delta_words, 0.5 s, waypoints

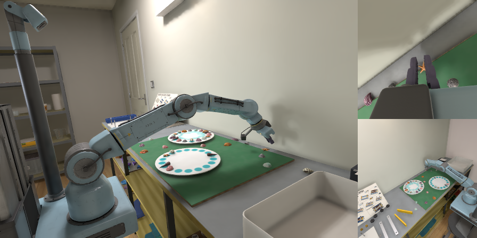R 412 326 907, 55 84 4, 7 0 -100, 13. Camera 1221, -2 20 98, 100 9 0

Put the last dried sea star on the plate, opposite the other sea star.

R right 11 down 6 away 4 cw 9 tipright 2
